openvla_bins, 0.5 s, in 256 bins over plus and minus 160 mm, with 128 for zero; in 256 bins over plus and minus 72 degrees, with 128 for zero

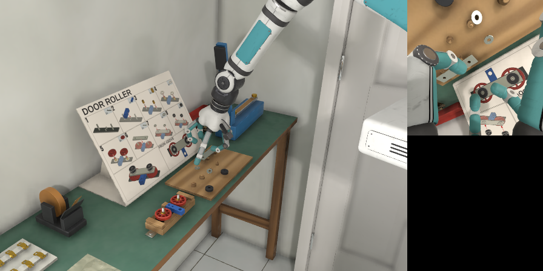R 2 29 1294, -30 76 57, -82 -52 26, 49, tips 0 -33 134, 113 -36 129, 20 26 134, -19 26 133, -113 -36 129. Camera 665, 1 -90 -44

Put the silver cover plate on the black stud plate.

137 124 160 111 141 105 80 128 128 128 128 128 128 128 128 128 128 128 128 128 128 128
